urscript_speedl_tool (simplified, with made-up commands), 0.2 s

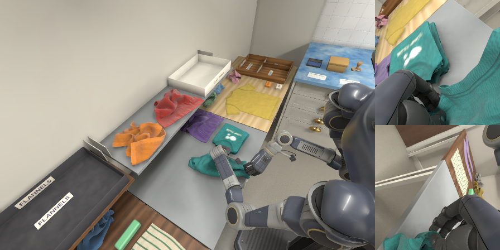R 258 874 509, -43 87 25, -51 0 -86, 0, tips 15 47 121, 22 59 125, 4 59 124, -13 55 122, -27 56 109. L 146 958 634, -5 100 3, -48 0 -88, 0, tips 16 -43 122, 20 -58 125, 4 -58 124, -13 -55 122, -28 -56 109. Base. Camera 978, -6 71 70, 100 8 0

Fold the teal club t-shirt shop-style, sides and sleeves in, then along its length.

right: speedl(in_tool([0.000, 0.000, 0.000, 0.00, 0.00, 0.00]), a=5)
right: rq_move(254)
right: set_thumb([0.000, 0.000, 0.000])
right: set_index([0.000, 0.000, 0.000])
right: set_middle([0.000, 0.000, 0.000])
right: set_ring([0.000, 0.000, 0.000])
right: set_little([0.000, 0.000, 0.000])
left: speedl(in_tool([0.000, 0.000, 0.000, 0.00, 0.00, 0.00]), a=5)
left: rq_move(255)
left: set_thumb([0.000, -0.009, -0.003])
left: set_index([0.000, 0.000, 0.000])
left: set_middle([-0.001, 0.007, -0.001])
left: set_ring([0.000, 0.007, 0.000])
left: set_little([0.000, 0.005, 0.000])
set_base([0.000, 0.000, 0.00])
